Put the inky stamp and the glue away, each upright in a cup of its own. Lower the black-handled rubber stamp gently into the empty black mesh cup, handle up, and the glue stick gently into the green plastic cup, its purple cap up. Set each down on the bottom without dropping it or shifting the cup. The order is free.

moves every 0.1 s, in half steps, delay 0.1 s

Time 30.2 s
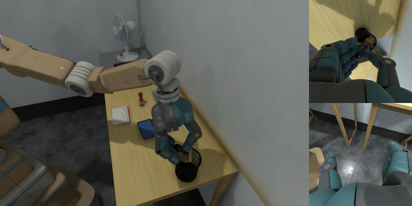C539 R405654209564566539554498416156t500404681i543593684m514593684r486593684l457593684e295611232 L516611332518597484598483505019t500525680i543480683m514480683r486480683l457480683e434569381

L496518503
L496504503
hold
hold
hold
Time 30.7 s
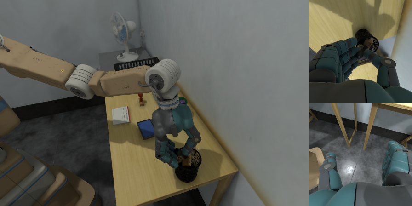C539 R405654209564566539554498416156t500404681i543593684m514593684r486593684l457593684e295611232 L516615332518597484598483504019t500525680i543480684m514480683r486480684l457480683e433572381

hold
L497498505
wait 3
L496504503
L496510503t500497499
L496516503
L496516503
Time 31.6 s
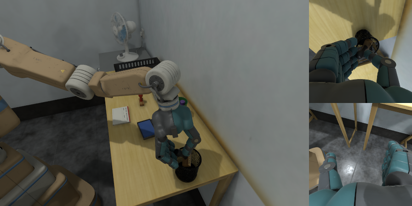C539 R405654209564566539554498416156t500404681i543593684m514593684r486593684l457593684e295611232 L516616332518597484598483504019t500525680i543480683m514480683r486480684l457480683e433573381

L496516503
L496514503
L496514503l500501499
L496518503t500498500i500501500l500501500
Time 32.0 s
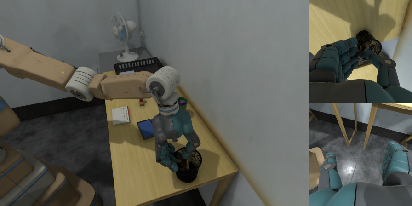C539 R405654209564566539554498416156t500404681i543593684m514593684r486593684l457593684e295611232 L516620332518597484598483504018t500524680i543480683m514480683r486480683l457480683e432575381

L498520504
L497520505
L497522505
L497526505t500496499
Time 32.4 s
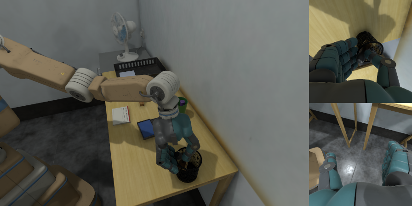C539 R405654209564566539554498416156t500404681i543593684m514593684r486593684l457593684e295611232 L516624332518597484598482504019t500525680i543480683m514480683r486480683l457480683e432576381

L495526504t500494498
L495526504i500502499l500502499
L495526504r500502499
L495524504
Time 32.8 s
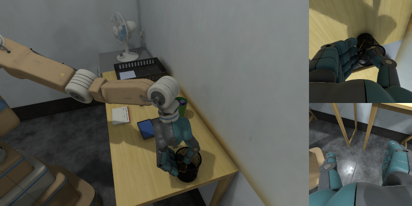C539 R405654209564566539554498416156t500404681i543593684m514593684r486593684l457593684e295611232 L516627332518597484598482504023t500528681i543479684m514479684r486479684l457479684e431577381

L496522503
L496520503r500502500
L496520503
L495518504t500492498
